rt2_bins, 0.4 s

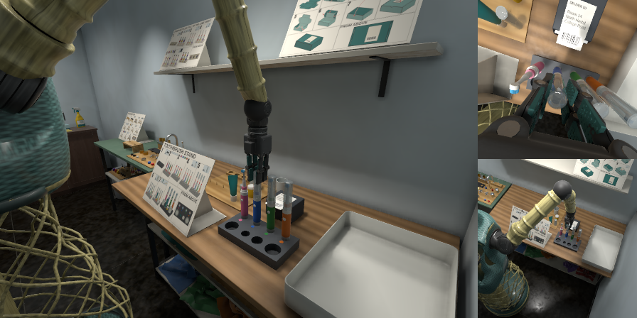R 589 -527 1028, 0 0 -100, -7 -100 0, 24. Base. Camera 7 -945 1335, 72 62 -32, 65 -76 -2

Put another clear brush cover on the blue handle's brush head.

0 128 128 129 128 128 128 163 128 128 128
